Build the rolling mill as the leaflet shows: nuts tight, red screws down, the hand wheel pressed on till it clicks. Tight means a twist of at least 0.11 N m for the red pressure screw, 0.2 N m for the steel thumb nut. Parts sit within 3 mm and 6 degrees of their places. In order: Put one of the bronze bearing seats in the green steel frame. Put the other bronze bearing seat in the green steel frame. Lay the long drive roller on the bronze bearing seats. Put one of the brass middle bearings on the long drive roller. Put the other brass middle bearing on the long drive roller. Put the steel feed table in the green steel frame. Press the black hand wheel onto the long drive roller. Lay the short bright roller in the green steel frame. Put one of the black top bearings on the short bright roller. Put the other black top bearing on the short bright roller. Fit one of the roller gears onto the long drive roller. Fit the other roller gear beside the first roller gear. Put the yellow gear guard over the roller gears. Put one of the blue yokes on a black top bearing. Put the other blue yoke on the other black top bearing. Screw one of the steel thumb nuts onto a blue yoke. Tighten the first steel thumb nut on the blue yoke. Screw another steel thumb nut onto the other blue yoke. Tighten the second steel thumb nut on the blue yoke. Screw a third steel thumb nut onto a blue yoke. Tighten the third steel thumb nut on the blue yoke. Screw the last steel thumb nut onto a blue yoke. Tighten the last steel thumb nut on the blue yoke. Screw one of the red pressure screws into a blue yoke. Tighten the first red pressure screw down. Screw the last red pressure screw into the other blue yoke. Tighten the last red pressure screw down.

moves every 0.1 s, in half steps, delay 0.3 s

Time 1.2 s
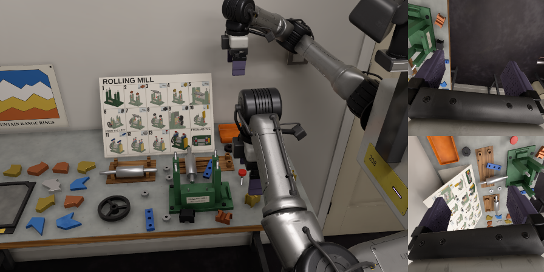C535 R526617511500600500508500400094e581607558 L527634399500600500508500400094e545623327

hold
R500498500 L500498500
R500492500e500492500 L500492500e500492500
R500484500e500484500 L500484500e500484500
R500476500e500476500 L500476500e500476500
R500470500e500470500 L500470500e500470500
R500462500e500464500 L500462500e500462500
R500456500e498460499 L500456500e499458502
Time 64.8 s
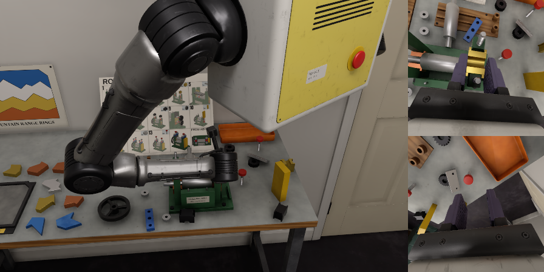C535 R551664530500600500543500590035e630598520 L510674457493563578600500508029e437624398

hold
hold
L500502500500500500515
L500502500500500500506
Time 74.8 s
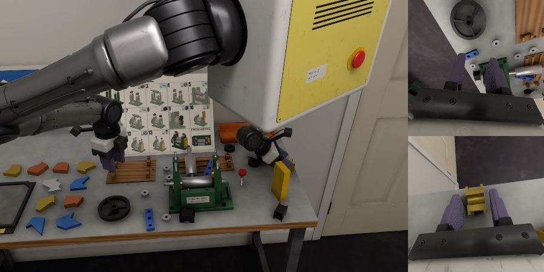C535 R574699492577563509512500401043e595618515 L435664447500600500543500590035e403581381

R500500500500500500460
R500500500500500500460
R500500500500500500460
hold
R500500500500500500462
hold
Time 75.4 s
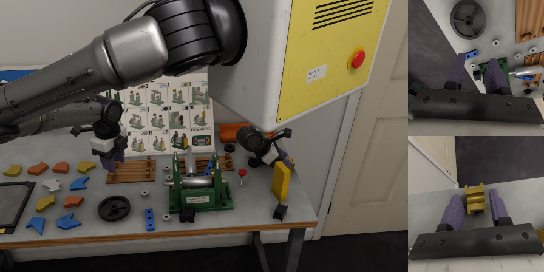C535 R573699492577563509512500401043e595618515 L435664447500600500543500590035e403581381

hold
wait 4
R500482500
R500462500
R491438499501504503500e507470532
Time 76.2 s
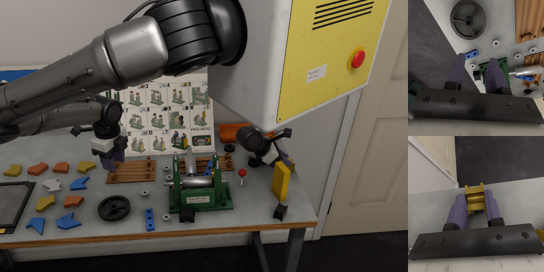C535 R573699492577563509512500401029e595618515 L435664447500600500543500590035e403581381

R480418495501510505500e490454550
R457406487504518509500e468442560
R441402477506526513500e451434560
R430398473505532515500e448432553
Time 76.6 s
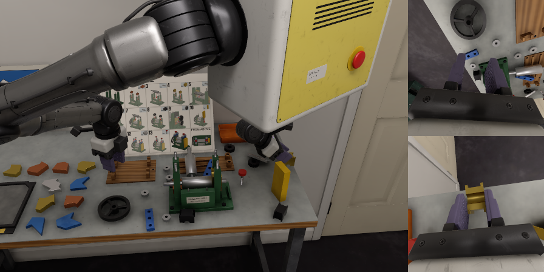C535 R572689492576565508510501400029e597615519 L435664447500600500543500590035e403581381

R427398474503534515500e453436545
R424404472504536514500e458448533
R417410468504540514500e463466520
R404428463501548514500e464486507
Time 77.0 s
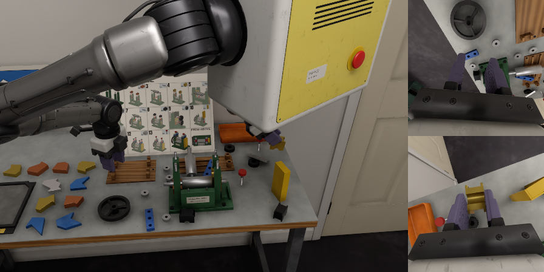C535 R561670488570572498492505400029e588601531 L434664447500600500543500590035e403581381

R392448458499556513500e460500497
R381470454497560510500
R377488454493562508500
R375496453491564504500e456542465
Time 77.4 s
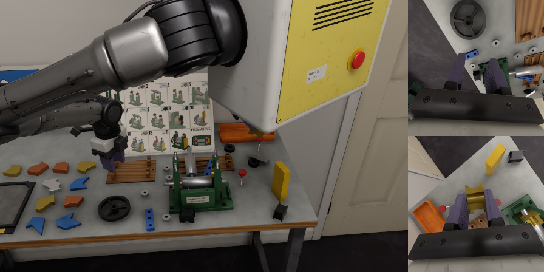C535 R543651481557579480462504408029e580593536 L435664447500600500543500590035e403581381

R375496453487564502500
R373498452483562497500 L500500500
R374498454479560492500
R375500453475560488500
